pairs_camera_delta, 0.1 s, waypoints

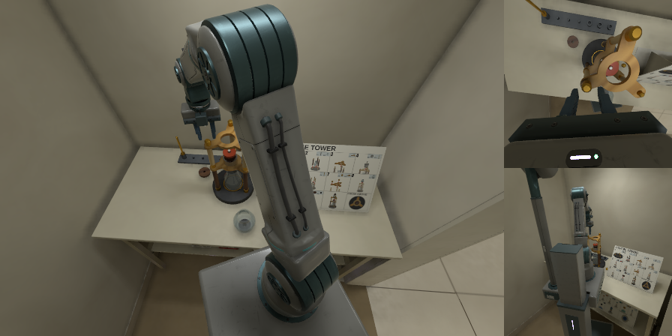R -154 -112 718, 0 61 79, 99 -13 10, 36. Base. Head -19 52. Camera 861, 0 -62 -79

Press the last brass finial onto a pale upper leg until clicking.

position x=+18 y=-19 z=-23 rotation rx=+1.0 ry=-4.7 rz=-5.2 | base forward=+0 left=+0 turn_left=+0.0
